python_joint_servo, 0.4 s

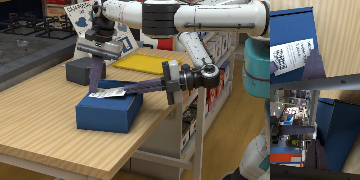R joints 74 0 -123 107 -11 -100 29, 486 74 90, 97 20 -16, -17 0 -99, 0. L joints 91 17 -95 71 83 -78 -35, 598 79 89, 21 -1 -98, 98 -1 21, 0. Torso joints 336. Base. Camera 226 1190 533, 19 -91 -36, -98 -21 -1
right.servo_j([1.298, -0.002, -2.139, 1.863, -0.195, -1.747, 0.514])
right.gripper.move(0.000)
left.servo_j([1.585, 0.291, -1.657, 1.233, 1.443, -1.370, -0.619])
left.gripper.move(0.000)
torso.move(0.336)
base.move(0.000, 0.000, 0.000)

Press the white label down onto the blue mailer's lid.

right.servo_j([1.296, -0.002, -2.141, 1.865, -0.197, -1.750, 0.515])
right.gripper.move(0.007)
left.servo_j([1.579, 0.288, -1.661, 1.229, 1.440, -1.365, -0.620])
